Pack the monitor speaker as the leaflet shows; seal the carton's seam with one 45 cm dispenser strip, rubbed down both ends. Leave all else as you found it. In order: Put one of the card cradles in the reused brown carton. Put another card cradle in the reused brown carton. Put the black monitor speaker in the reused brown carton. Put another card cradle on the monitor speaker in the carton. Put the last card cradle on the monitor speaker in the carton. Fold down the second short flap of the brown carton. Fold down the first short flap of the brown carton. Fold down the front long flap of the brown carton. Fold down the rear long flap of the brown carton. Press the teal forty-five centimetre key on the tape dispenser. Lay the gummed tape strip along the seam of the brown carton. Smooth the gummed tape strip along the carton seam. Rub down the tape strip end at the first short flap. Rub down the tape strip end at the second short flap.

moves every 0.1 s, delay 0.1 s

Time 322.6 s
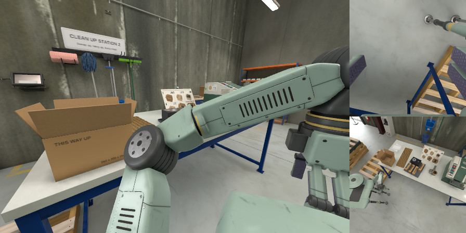C515 R570555298500600500444500417120e491536310 E444515

hold
R500498500
R500494500e500494500
R500488500e500487500
R500482500e500481501
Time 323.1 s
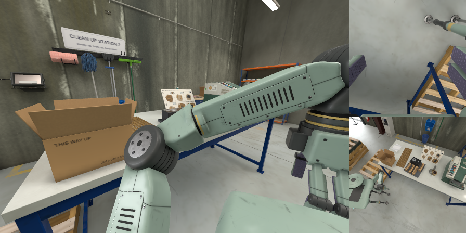C515 R570554298500600500444500417120e491536310 E444515

R500477500e500478500
R500472500e501475498
R500472500e501475498
R500476500e501477499
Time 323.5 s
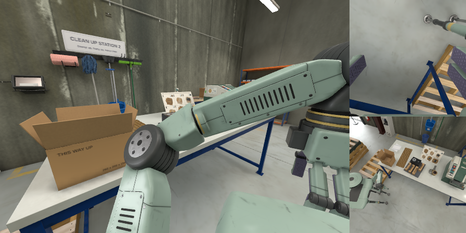C515 R570553298500600500444500417120e491536310 E444515

R500478500e500478500
R500480500e500479500
R500479500e500479500
R500480500e500479500
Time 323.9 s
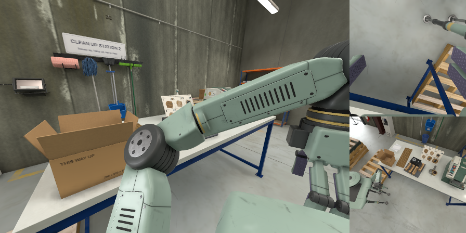C515 R570553298500600500444500417120e491536310 E444515

R500479500e500479500
R500480500e500479501
R500478500e500478500
R500478500e500478500
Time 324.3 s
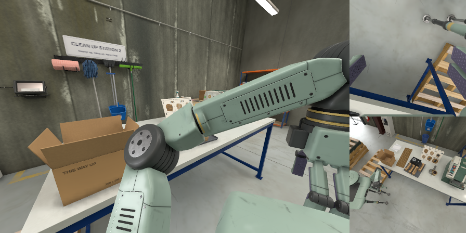C515 R570553298500600500444500417120e491537310 E444515

R500478500e500478500
R500478500e500478500
R500479500e500479500
R500480500e500480500
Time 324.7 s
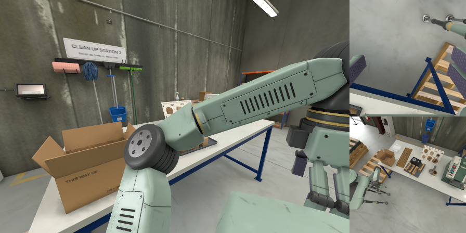C515 R570553298500600500444500417120e491536310 E444515

R500483500e499481501
R500488500e498484503
hold
hold
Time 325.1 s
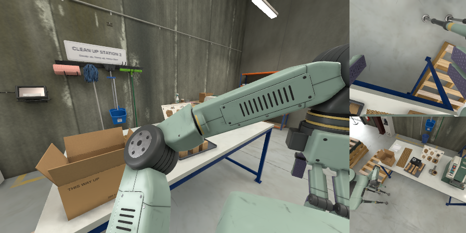C515 R570555298500600500444500417120e491537310 E444515

hold
hold
hold
E501500
E514505
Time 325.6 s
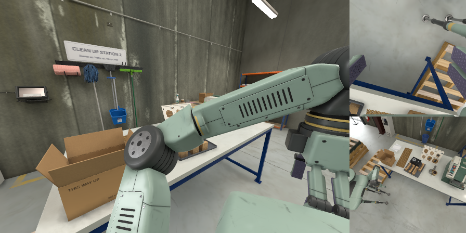C515 R570555298500600500444500417120e491536311 E444515

E540513
E575525
E609535
E634543
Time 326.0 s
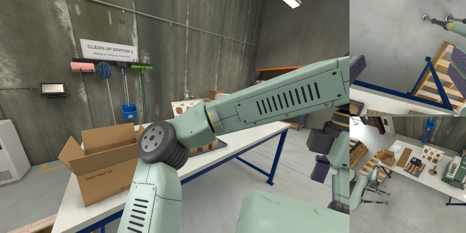C518 R578554289500600500434500425120e501535312 E451517

E646547
E646548
E632543
E604534
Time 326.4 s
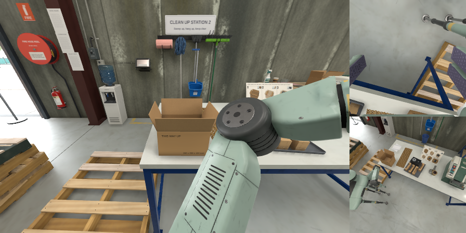C528 R599550240500600500404500472120e547531300 E483528

E567522
hold
hold
hold
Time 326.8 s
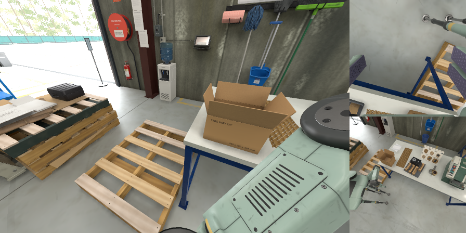C535 R597547207500600500400500507120e569529281 E504535

hold
hold
hold
R501499506497495499500
R502499513494489498500
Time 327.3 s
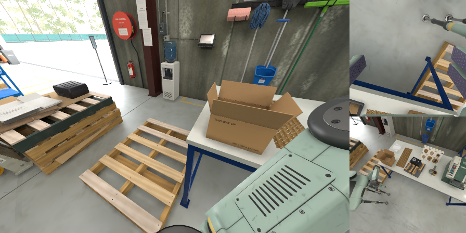C535 R597547205500600500400500508120e570529280 E505535

R503499524489481496500
R503499532488474495500
R504498539490469497500
R504498542493467499500
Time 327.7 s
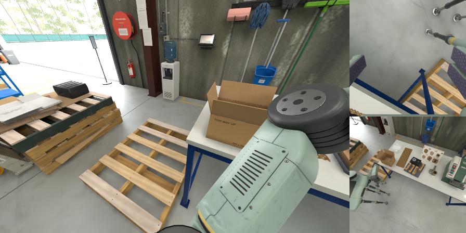C535 R598547216508599487403505478120e563531293 E505535

R505498543496466501500
R505498544498466502500
R505498545498465502500e468497521
R504498544497466501500e471501519
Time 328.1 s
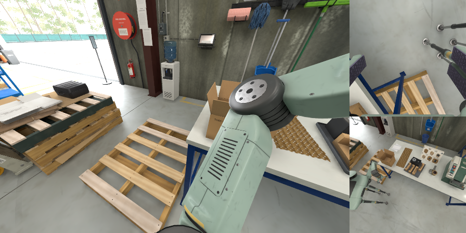C535 R600546233514598486424502435120e549531306 E505535

R504498544497465501500e479509519
R505498544497466501500e481508516
R505499543497466501500e476501513
R505499544496465502500e471497511
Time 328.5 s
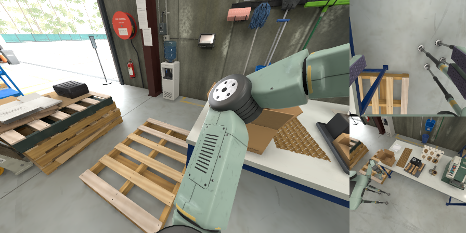C535 R602545252519598489463497407120e539533314 E505535

R504498544496465502500e472495508
R504498544496466501500
R504498544496466501500
R504498544496466501500e484501505
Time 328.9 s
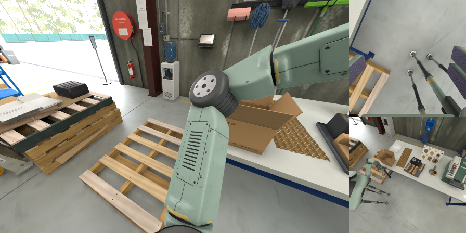C535 R603545270521598493512490401120e528531318 E505535

R505498545495466502500e492506506
R505499544495466502500e491504505
R504499544495466502500e487498502
R504498542495466501500e487495499
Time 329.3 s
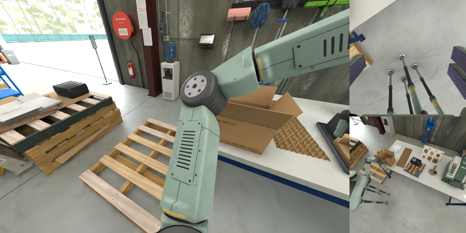C535 R605544288521598496557484419120e522532320 E505535

R505498543494466500500
R504499540494469500500e494502502
R503499531495477500500e501508506
R502500520497485500500e503508505
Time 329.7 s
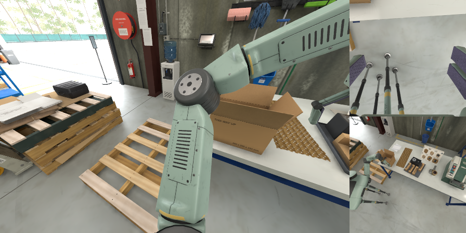C535 R607543305522598497587479455120e518531320 E505535

R502500509499492500500
R500500502
hold
hold
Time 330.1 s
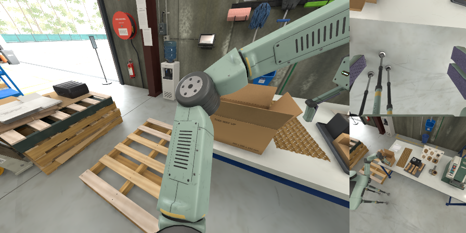C535 R607543308522598497591478465120e519533321 E505535

hold
B501497499
B501493497
B502487495
B504481493
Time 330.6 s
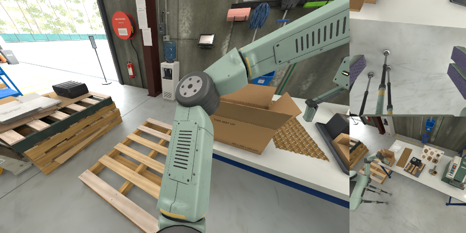C535 R607543308522597497591478465120e519533321 E505535

B505475490
B506471488
B506466487
B507463486
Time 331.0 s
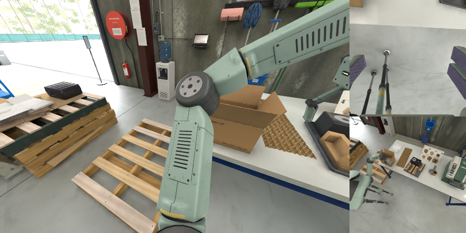C535 R607543308522597497591478465120e521533321 E505535

B508460485
B508458484
B508457483
B508455482
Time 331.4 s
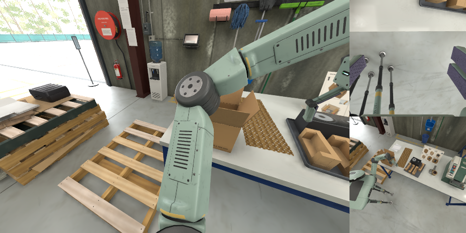C535 R607543308522598497591478465120e519533321 E505535

B508455482
B508455483
B508456483
B508459484
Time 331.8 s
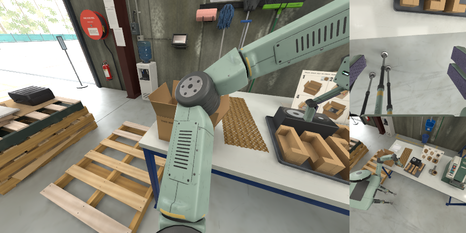C535 R607543308522598497591478465120e519533321 E505535

B508462485
B507465487
B506468488
B505474490
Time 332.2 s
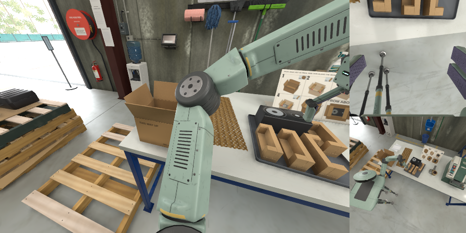C535 R607543308522598497591478465120e519533321 E505535

B504478491
B503484494
B502489496
hold
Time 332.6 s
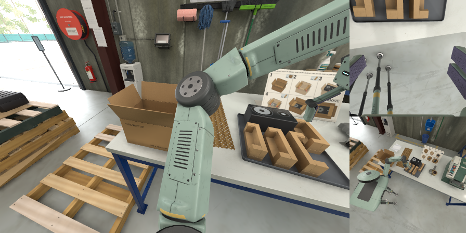C535 R607543308522598497591479465120e520533321 E505535

hold
hold
hold
hold
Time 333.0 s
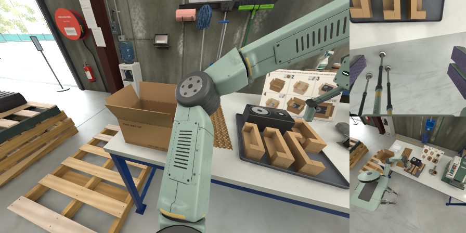C535 R607543308522598497591478465120e519533321 E505535

hold
hold
E495500
E475498
E443496
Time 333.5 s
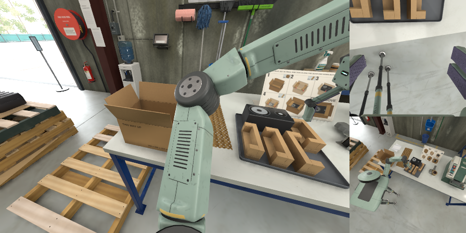C535 R607543309522598497591478465120e518533321 E505535

E408494
E381492
E368492
E374492
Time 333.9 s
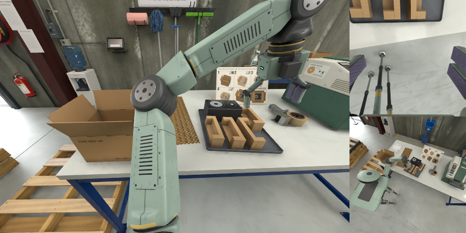C534 R572544340522598505598478500120e484533320 E484534

E396493
E431496
hold
hold
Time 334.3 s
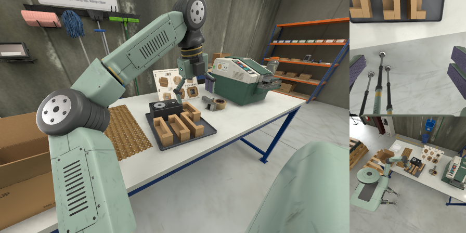C532 R521544358518598514589478540120e449534305 E460532

hold
hold
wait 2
R500504504500500501460
R500510509499500501460
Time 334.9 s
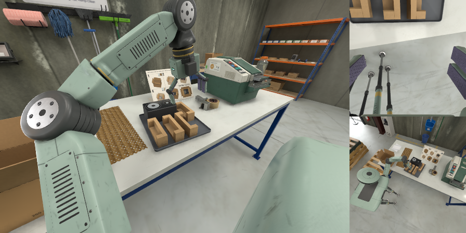C532 R517544359517598514588478542120e447534303 E458532

R500519518498500502460
R500528525497500503460
R501534531497500504460
R501537534497499504460
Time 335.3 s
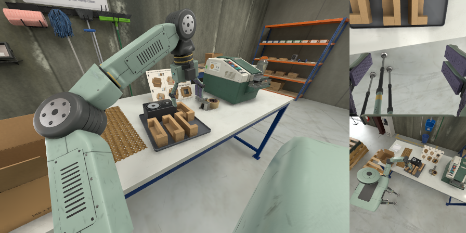C532 R517552365514598511589482543102e449537307 E458532

R501538535496499505460
R501539536496500505460
R501539536497500505466
R501539536498500505500
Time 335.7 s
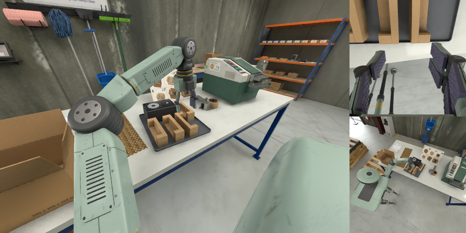C532 R517567379508600505589491544065e457542315 E458532

R500536533498499504500
R500532530498499504500
R500523521498500503500
R501514513
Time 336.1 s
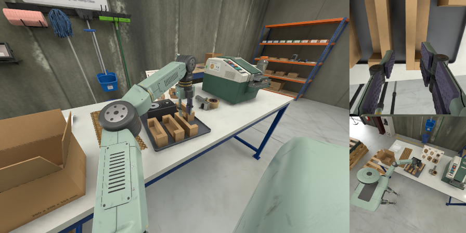C532 R517582393502600501589498545040e467549322 E458532

R500506506500500501500
hold
hold
hold
